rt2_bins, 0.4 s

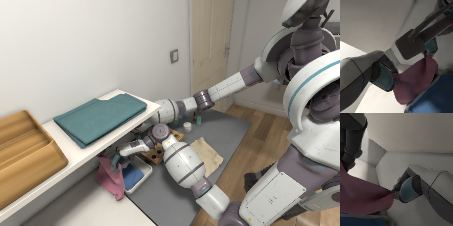R 917 184 153, 43 44 -79, 56 56 62, 0, tips 18 48 154, 31 59 154, 5 61 154. L 755 246 155, 42 43 -80, -56 -57 -60, 0, tips 22 -53 150, 29 -69 153, 6 -68 152. Base. Camera 352 606 755, 28 -78 -57, -96 -27 -9

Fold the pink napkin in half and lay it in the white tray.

0 121 111 116 115 140 127 255 128 128 128 128 128 128 128 128 128 120 111 116 117 137 127 255 128 128 128 128 128 128 128 128 128 128 128 128
